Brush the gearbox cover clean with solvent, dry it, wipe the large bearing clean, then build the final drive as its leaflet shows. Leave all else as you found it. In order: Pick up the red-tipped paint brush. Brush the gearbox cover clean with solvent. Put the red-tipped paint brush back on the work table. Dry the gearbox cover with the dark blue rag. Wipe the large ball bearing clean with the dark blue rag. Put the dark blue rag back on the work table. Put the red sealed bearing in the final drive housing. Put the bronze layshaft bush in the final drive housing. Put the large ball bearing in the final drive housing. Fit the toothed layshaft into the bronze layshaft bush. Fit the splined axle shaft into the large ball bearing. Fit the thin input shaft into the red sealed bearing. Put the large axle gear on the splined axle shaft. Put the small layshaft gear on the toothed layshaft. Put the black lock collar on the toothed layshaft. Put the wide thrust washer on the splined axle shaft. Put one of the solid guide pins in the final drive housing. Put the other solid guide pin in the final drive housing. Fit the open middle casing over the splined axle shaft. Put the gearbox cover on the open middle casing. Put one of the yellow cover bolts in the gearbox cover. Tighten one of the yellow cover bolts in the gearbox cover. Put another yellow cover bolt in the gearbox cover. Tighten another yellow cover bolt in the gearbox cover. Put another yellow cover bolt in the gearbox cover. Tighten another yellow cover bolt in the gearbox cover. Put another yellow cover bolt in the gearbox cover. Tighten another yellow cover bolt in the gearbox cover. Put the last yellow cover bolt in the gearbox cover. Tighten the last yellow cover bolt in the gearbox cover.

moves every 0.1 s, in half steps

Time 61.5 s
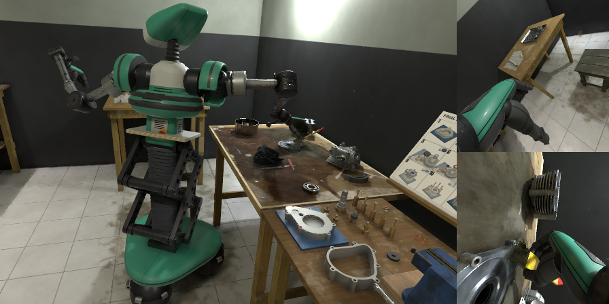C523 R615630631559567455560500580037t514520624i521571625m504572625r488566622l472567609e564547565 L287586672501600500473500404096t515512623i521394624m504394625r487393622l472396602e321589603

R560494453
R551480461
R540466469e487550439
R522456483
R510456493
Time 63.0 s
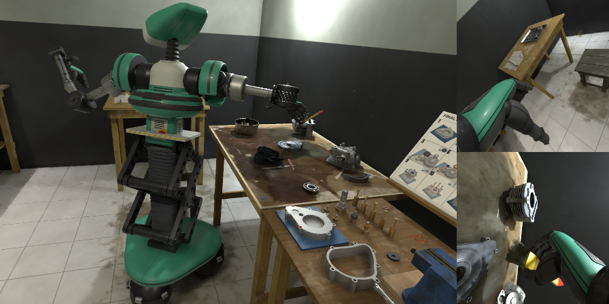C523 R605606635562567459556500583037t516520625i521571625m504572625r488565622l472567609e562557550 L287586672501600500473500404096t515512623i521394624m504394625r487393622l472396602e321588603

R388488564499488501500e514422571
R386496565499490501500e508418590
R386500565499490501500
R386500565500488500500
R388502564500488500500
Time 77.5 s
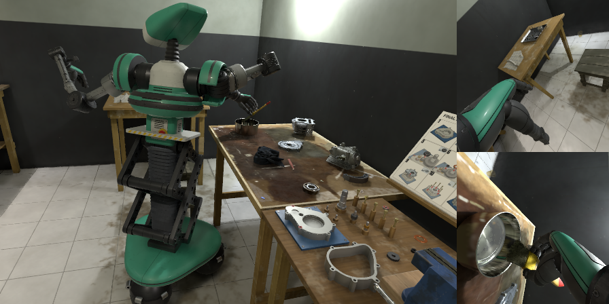C523 R543608669569567471539500592037t515520624i520571625m504572625r488566621l472567609e549531607 L287586672501600500473500404096t515512623i521394624m504394625r487393622l472396602e321588603

R568476406500514500500
R574490397500516500500
R577496398499516499500
R576498399499518499500
R574500400499518499500
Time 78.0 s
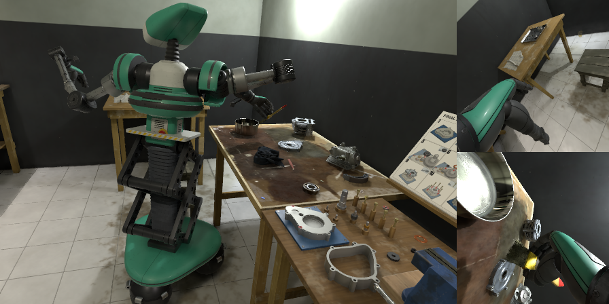C523 R562605642563567462552500586037t515520624i520571625m504572625r488566621l472567609e561535577 L287586672501600500473500404096t515512623i521394624m504394625r487393622l472396602e321588603

R570504407499516499500
R562510414499514499500
R553530425499510499500
R547556436499508499500e466610404
R538566449e469562436
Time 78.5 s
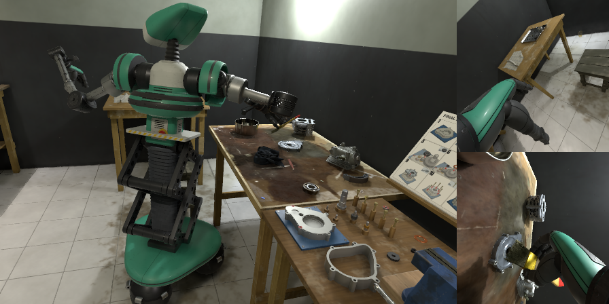C523 R576614621559567456560500580037t515520624i520571625m504572625r488566621l472567609e559564544 L287586672501600500473500404096t515512623i521394624m504394625r487393622l472396602e321588603

R524558467
R512538484
R503516494
hold
R500500500
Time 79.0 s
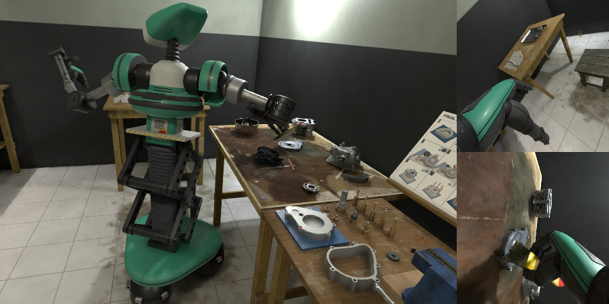C523 R579621618560567456560500580037t515520624i520571625m504572625r488566621l472567609e556567539 L287586672501600500473500404096t515512623i521394624m504394625r487393622l472396602e321588603

hold
R501512499500502500500
R503536497
R513546491
R528538480
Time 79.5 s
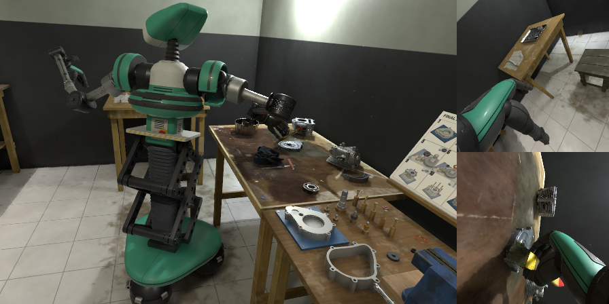C523 R581628617559567455560500580037t515520624i520571625m504572625r488566621l472567609e557566541 L287586672501600500473500404096t515512623i521394624m504394625r487393622l472396602e321588603

R543524469
R554510459e463526439
R562502452e459520437
R563500451e459518443
R565500452e454528450
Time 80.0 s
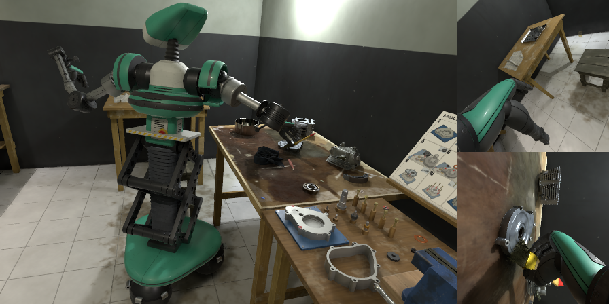C523 R595630605559567455560501580037t515520624i520571625m504572625r488566621l472567609e548572527 L287586672501600500473500404096t515512623i521394624m504394625r487393622l472396602e321588603

R563500453
R553484460e463522468
R540462469e466524474
R511452498e486516494
R477458537e519500521
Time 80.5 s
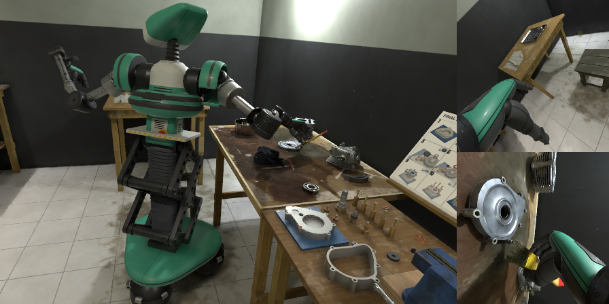C523 R604623600559567455560500580037t515520624i520571625m504572625r488566621l472567609e540578520 L287586672501600500473500404096t515512623i521394624m504394625r487393622l472396602e321589603

R450476570e544490546
R438490586e559484568
R435498589500500500500e567470583
R433500590e572448600
R444508575e565428601
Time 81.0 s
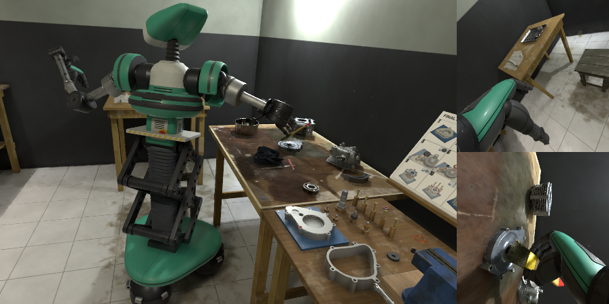C523 R588621622560567455560500580037t515520624i520571625m504572625r488566621l472567609e555572538 L287586672501600500473500404096t515512623i521394624m504394625r487393622l472396602e321589603

R468524545e542440576
R488540519e515486538
R509540498e498512504
R526534481e491516478
R545520467e481522455
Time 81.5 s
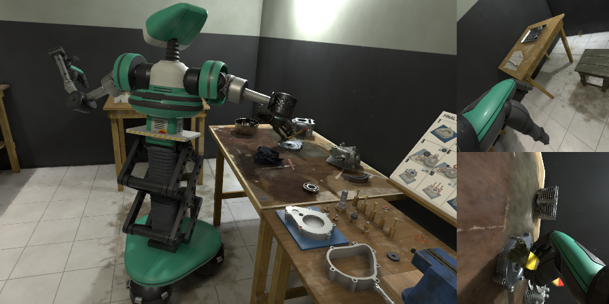C523 R589629623559567455560500580037t515520624i520571625m504572625r488566621l472567609e559566547 L287586672501600500473500404096t515512623i521394624m504394625r487393622l472396602e321589603

R559508458
R566500451
R565500449
R563498451
R562496452e475510461
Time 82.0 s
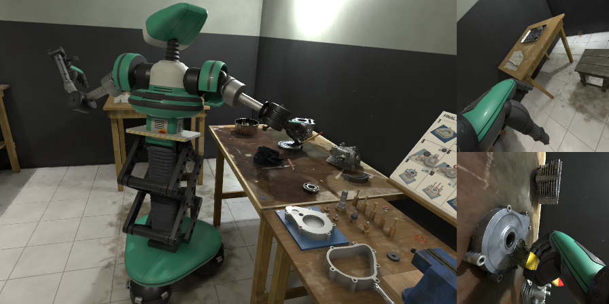C523 R606630611559567455560500580037t515520624i520571625m504572625r488566621l472567609e551574532 L287586672501600500473500404096t515512623i521394624m504394625r487393622l472396602e321588603

R556486457e480502469
R543474469
R517458495
R487454525
R459466559
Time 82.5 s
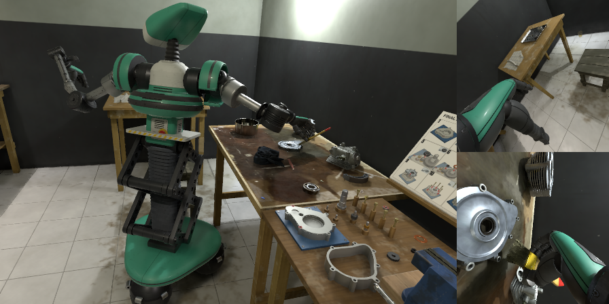C523 R611621609559567455560500580037t515520624i520571625m504572625r488566621l472567609e549574529 L287586672501600500473500404096t515512623i521394624m504394625r487393622l472396602e321588603

R441488581e549462566
R435498592e561436588
R435502589e561402612
R445512574e549370628
R461522555e528372632
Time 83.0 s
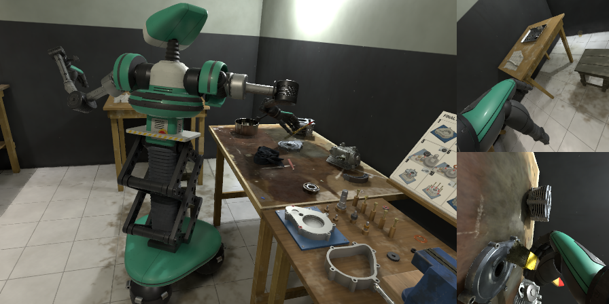C523 R596622630560566455560500580037t515520624i520571625m504572625r488566621l472567609e563553554 L287586672501600500473500404096t515512623i521394624m504394625r487393622l472396602e321589603

R483540526
R507546499
R535532473
R556510460
R562500455e485590395
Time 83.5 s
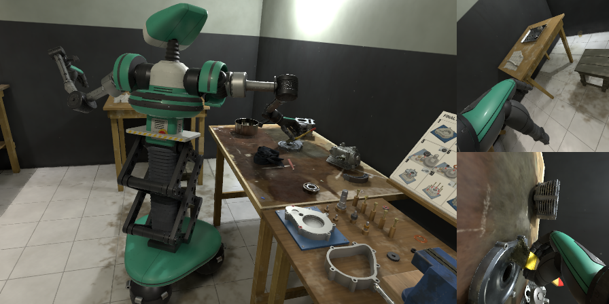C523 R602630627559567455560500580037t514520624i520571625m504572625r488566621l472567609e563549559 L287586672501600500473500404096t515512623i521394624m504394625r487393622l472396602e321589603

R562500455t501539486i501477493m501486495r500497499e472606398
R563500453e467588419
R563498451e469558439
R554482459
R541466471t504539487i498478493r500496499
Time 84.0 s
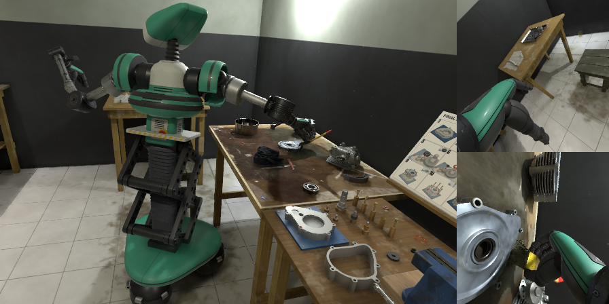C523 R617628616559567455560500580037t512520624i523571625m505572626r488567622l472567609e556569539 L287586672501600500473500404096t515512623i521394624m504394625r487393622l472396602e321588603

R513458499
R484456533
R461470570t505539486
R448490588
R449504587e539360629
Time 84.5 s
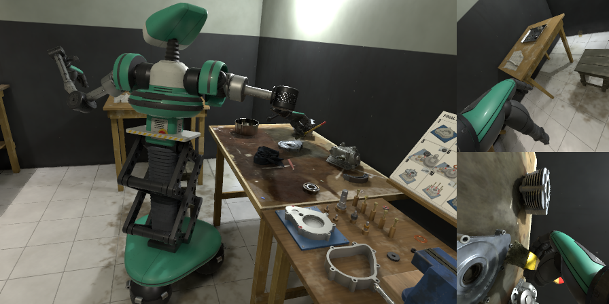C523 R610621629560567455560500580037t513520624i522571625m505572626r487566621l472567609e561559549 L287586672501600500473500404096t515512623i521394624m504394625r487393622l472396602e321588603

R455514573e518378635 Le499500501
R472538544e502436606
R495552513e498480564
R529540479
R553514463t506539486
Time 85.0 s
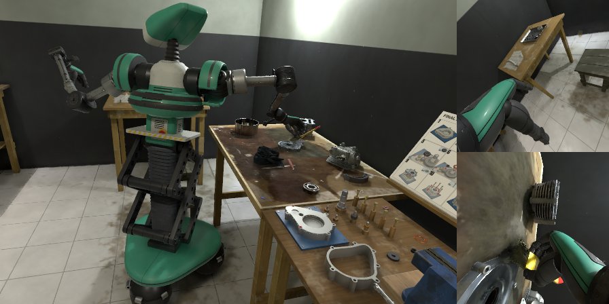C523 R610630634559567455560500580037t514520624i522571625m505572626r487566621l472567609e563542571 L287586672501600500473500404096t515512623i521394624m504394625r487393622l472396602e321588603

R563502453
R562496452
R554484459
R543470469
R524458481
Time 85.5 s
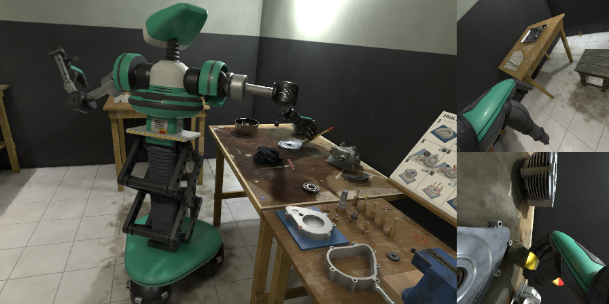C523 R623626624559567455560500580037t516520625i522571625m505572625r487565621l472567609e562555552 L287586672501600500473500404096t515512623i521394624m504394625r487393622l472396602e321589603

R510456491
R504468496
hold
hold
hold
